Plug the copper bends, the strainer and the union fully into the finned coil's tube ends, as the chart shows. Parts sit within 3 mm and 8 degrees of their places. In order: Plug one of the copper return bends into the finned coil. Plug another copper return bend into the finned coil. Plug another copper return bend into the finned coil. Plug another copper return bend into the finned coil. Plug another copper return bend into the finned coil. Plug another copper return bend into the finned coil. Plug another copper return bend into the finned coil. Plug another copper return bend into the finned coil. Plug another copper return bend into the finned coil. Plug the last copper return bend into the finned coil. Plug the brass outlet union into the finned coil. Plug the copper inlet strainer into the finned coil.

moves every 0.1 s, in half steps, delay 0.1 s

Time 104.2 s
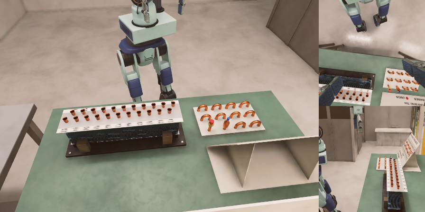C548 R500580435500600499588501548138e463490513

hold
B505500500
B518499500
B534499499
B545499499
B547499499
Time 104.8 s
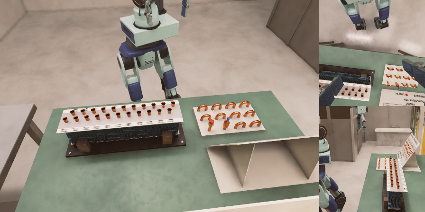C548 R504580426500600499588501548138e466490507

B541499500
B529499500
B512499500
hold
hold
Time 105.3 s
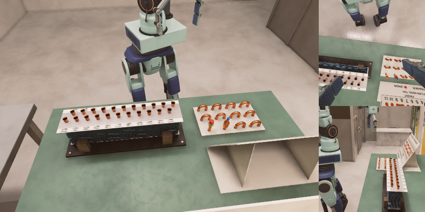C548 R512580412499600500588501548138e475490490

hold
hold
hold
hold
hold
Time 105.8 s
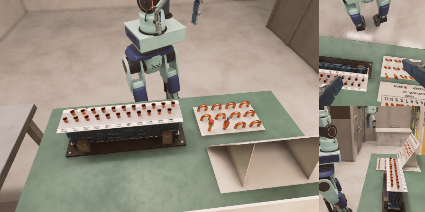C548 R511580413500600499588501548138e474490491

R503502497500504500500
R509506495498512501500
R514510491497518503500
R519514487497526503500
R523518483494534502500
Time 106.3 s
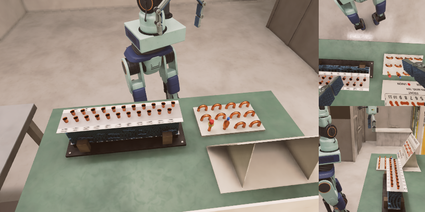C548 R513581411498600498592503539138e476490490

R529524481494540502500
R533530479494544502500
R536538476492550503500
R538544477492554501500
R541548478493558498500
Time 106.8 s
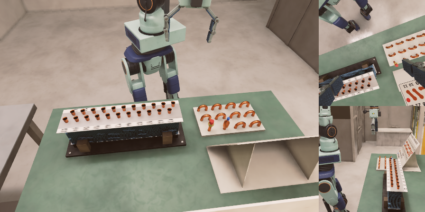C548 R522590405494600494600506497138e487490484

R542554480494560496500e546508464
R542560480494562496500e540510458
R539566484496564495500e539514456
R541568489498562494500e539516456
R540570492498560494500e535518455
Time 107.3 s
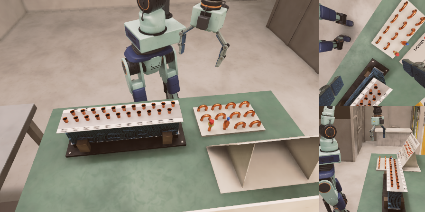C548 R535608400493600494577502437138e503494471

R537568495497560492500e530518455
R533564498499556492500e525518459
R529560502502552493500e521520460
R527554503502548493500e518520461
R523548504502542493500e513516467
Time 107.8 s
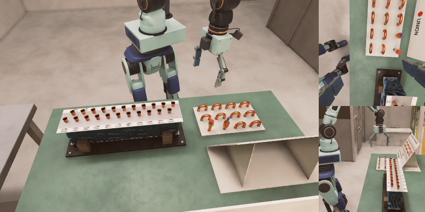C548 R543625399496600497539499408138e510498461

R519540506502534495500e510514471
R515532505502526495500e506512476
R511522502501520497500e503510484
R505512502501512497500
R503504501
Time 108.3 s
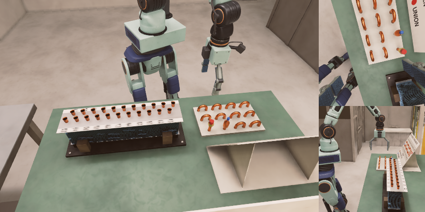C548 R547634400499600500512500401138e513502453

hold
R500500500500500500500
hold
R500500500500500500460
R500510500500500500460
R500526500500500500460
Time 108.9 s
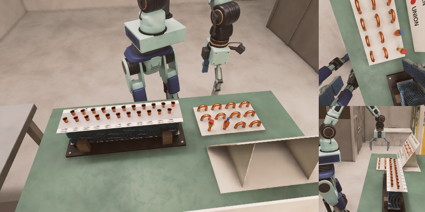C548 R547634400500600500511500401137e513502453

R500548500500500500460
R500568500500500500460
R500580500500500500460
R500580500500500500460
R500564500500500500460
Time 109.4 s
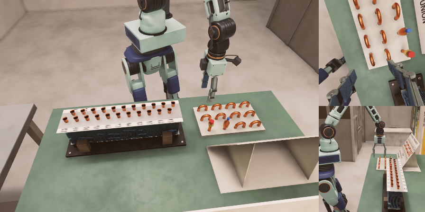C548 R548649400500600500511500401074e518509445

R500542500498500501467
R500520500
R500506500499500498500
hold
hold
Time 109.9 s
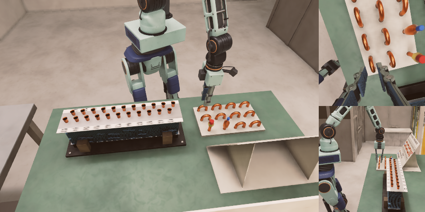C548 R548659400500600500511500401027e522515440

hold
hold
R498508501
R496516501
R498524501
R498528501
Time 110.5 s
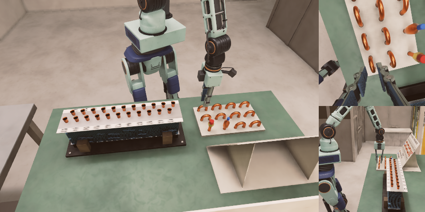C548 R547661400500600500511500401027e522515439

R500526500
R500520500500500500483
R500514500
R500508500
hold
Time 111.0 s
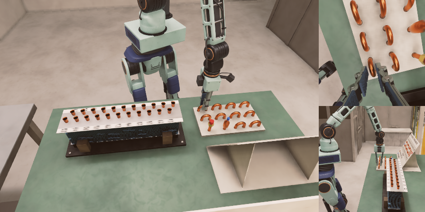C548 R547667401500600500511500401017e525519436

hold
hold
R500502500500500500497
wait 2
R500490500
R500476500
R496458500
R490440495
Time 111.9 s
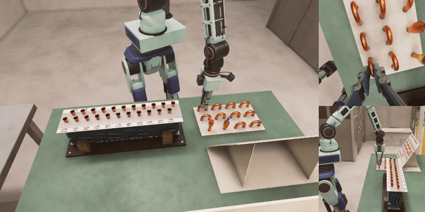C548 R547665401500600500511500401012e524518437

R473424491
R454414485500504500500e443448536
R442412481500510500500e439450537
R439414480501516502500e447458541
R439414480501522502500
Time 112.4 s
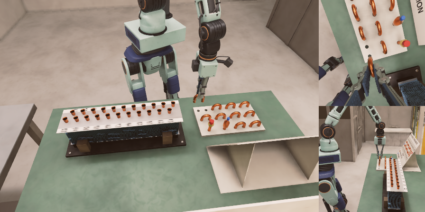C548 R538644398501600499508499400012e512505447

R439412478502526499500
R437416479502526499500
R434426478501526502500
R424448473501528502500
R410472469501528502500
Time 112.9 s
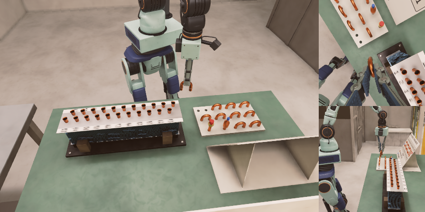C548 R520621392501600500485500401012e500497459

R400488467501526502500
R400494467500526500500
R398496465500528500500
R395498464501528502500
R396498466501526502500
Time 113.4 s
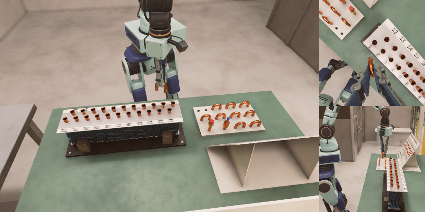C548 R493616383501600500460500409012e494497456

R398496465498526501500
R398496465498526501500
R398496465501526502500
R398496465501528502500
R396496466498528501500
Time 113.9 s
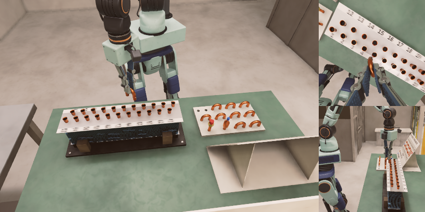C548 R465615374500600501438501422012e487501446

R396496466498526501500
R398496465498524501500e458530460
R398496465498520501500e451534460
R398496467500514500500e451538460
R403500470
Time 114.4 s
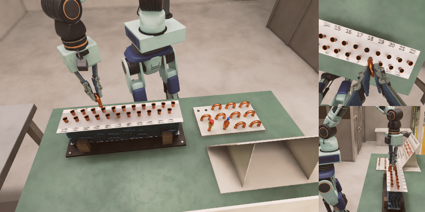C548 R436614365501600500421501438012e477510435

R417506471499502503500
R444514480
R468518488
R488514496
hold
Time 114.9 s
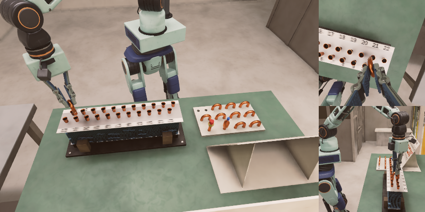C548 R417616359500600501419501441012e466520426

R500498500
hold
R500500500500500500494
R500504500500500500494
R498510501500500500494
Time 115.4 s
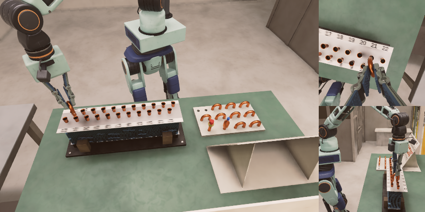C548 R417617359500600500419500441012e466520426

R496512501
R497512503
R497510503
R498510501
R500510500
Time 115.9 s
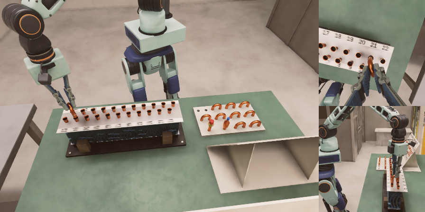C548 R416620359500600500419500441011e465520425

R500510500
R500508500
R500508500
R500510500
R500508500
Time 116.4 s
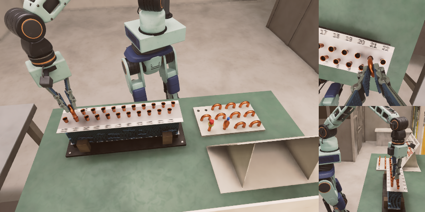C548 R416622359500600500419500441011e465521425

R500508500
R500508500
R500508500
hold
hold
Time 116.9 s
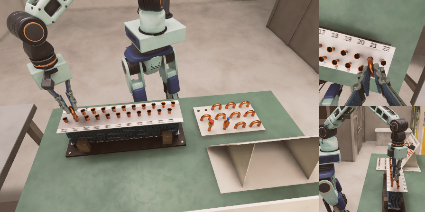C548 R416624359500600500419500441011e465522424

R500504500
R500502500500500500514
R500502500500500500509
hold
hold
R500496500
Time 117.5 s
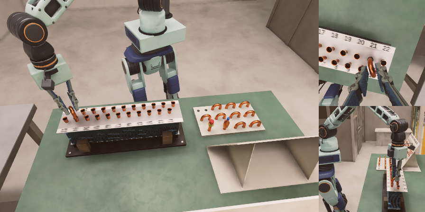C548 R416624359500600500419500441021e465522424

R500484500
R502470499
R509458501
R521454505500498500506
R544470509500496500500
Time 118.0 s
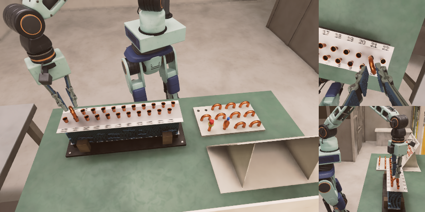C548 R417618359500600500419500441021e466520426

R569490515500494500500
R592504517502490499500
R601508520502484499500
R604512521500478500500
R604512521500476500500
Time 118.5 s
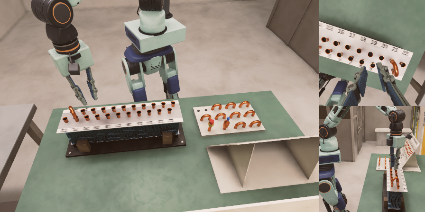C548 R436616363500600500425500434027e477511433

R602512522502476499500
R604512521502474499500
R604512521500474500500
R606512522502474499500e524484525
R606512522501476497500e523488521
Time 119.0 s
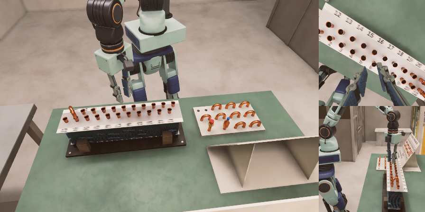C548 R465619369499600499442499418027e488504441

R601512520499476498500e527492520
R604512521500474500500e530494517
R604512521502474499500
R604512521502476499500
R604512521500476500500
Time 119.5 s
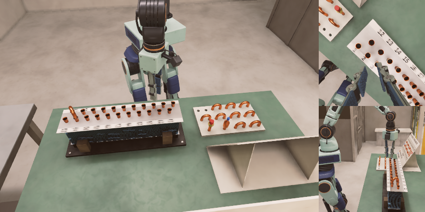C548 R494622375499600500464500407027e496502446

R604512521499474498500
R602514522501474497500
R595526520502474499500
R587540517500476500500
R578560516499476498500
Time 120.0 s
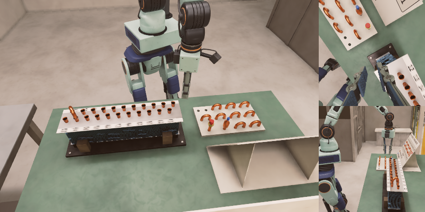C548 R522627380499600500487500401027e505503447

R567576514499476498500
R562584511499478498500
R562586511499480498500
R555582511499488498500
R544572509500494500500e533544469
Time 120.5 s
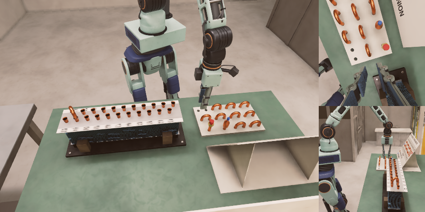C548 R543650384500600501510501401027e519516436

R529554504
R516536503
R505518502
hold
hold
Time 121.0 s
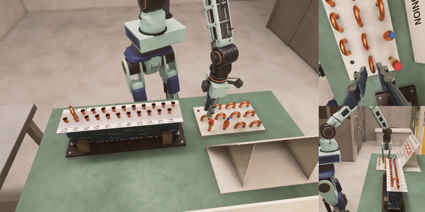C548 R549661385499600501512501401027e523521432

hold
R497506499
R497514499
R498520501
R498520501
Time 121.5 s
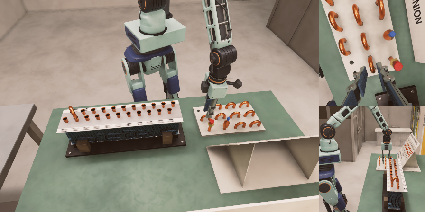C548 R548662385500600501512501401027e523522432

R500520500
R500516500497500499483
R500512500
R500506500500500500500
hold
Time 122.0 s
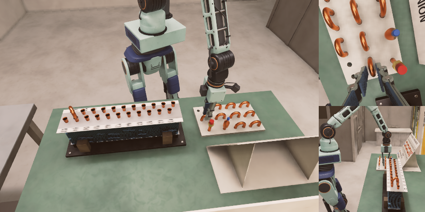C548 R548667385500600500512500401018e524525430

hold
hold
hold
R500490500
R500476500
R497458499
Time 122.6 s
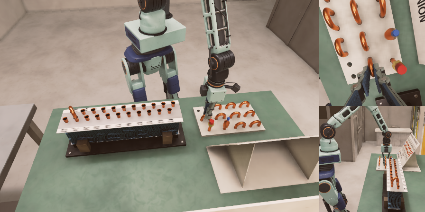C548 R548666385500600500512500401012e524525430

R491444499
R477426496500502500500
R463414492500504500500
R454408491502508499500
R450410491503514501500
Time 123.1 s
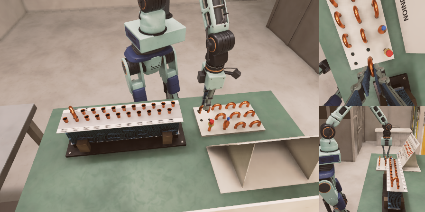C548 R542647384500600499509499400012e517514438

R446410488501520502500
R446410488501524502500
R445412489500526500500e458466537
R442420487502526499500
R428442484503526501500
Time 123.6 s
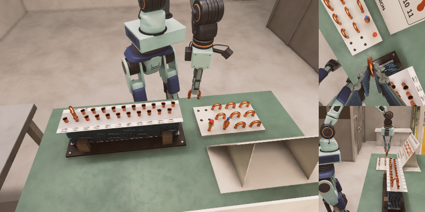C548 R527622381501600499488499401012e506502449

R416466480501524502500
R402482479501524502500
R396488479500526500500
R398490478500526500500
R398490478501526502500
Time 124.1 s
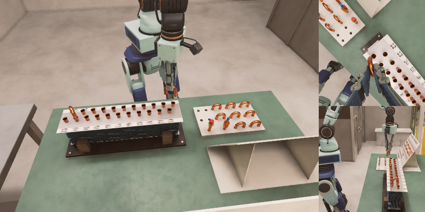C548 R502614376501600500465500406012e498499452

R398490478501526502500
R398490478500526500500
R396490479500526500500
R398490478501526502500
R398490478499526503500
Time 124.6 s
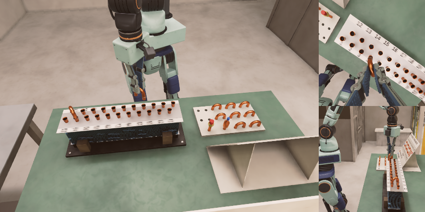C548 R471611370500600501441501420012e490502446

R398490478498526501500
R396490479500526500500
R395490477500526500500
R395490477498522501500
R398492478499518503500e455526470
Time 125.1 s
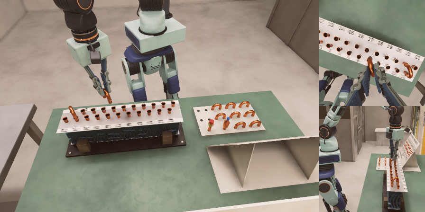C548 R445608364501600500424501435012e483506438

R412500481501512502500
R428512484500506500500
R453534490498504501500
R475550496
R493550498
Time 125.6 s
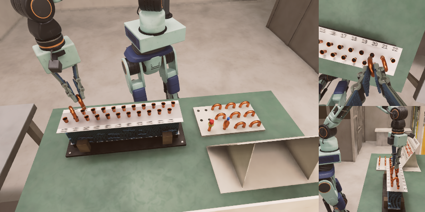C548 R425613360501600501419501441012e472514430

R500538500
R502518499
hold
R500500500
hold
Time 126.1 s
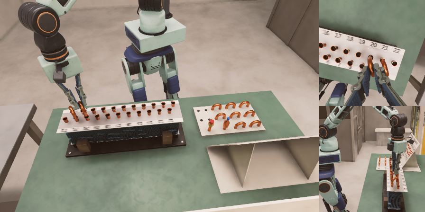C548 R425619360500600500419500441012e471517428

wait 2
R500502500500498500494
R498506501500498500494
R498508501500500500494
R499508498
R500508500
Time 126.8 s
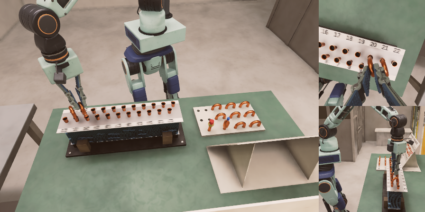C548 R425621360500600500420500441011e471517427

R500508500
R500508500
R500510500
R500510500
R500508500
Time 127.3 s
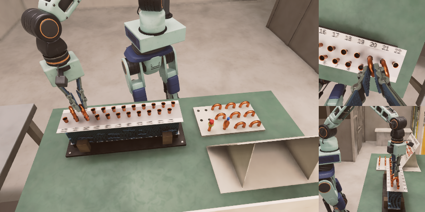C548 R425623360500600500420500441011e471518427

R500508500
R500508500
R500506500
R500506500
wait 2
R500504500
R500502500500500500514
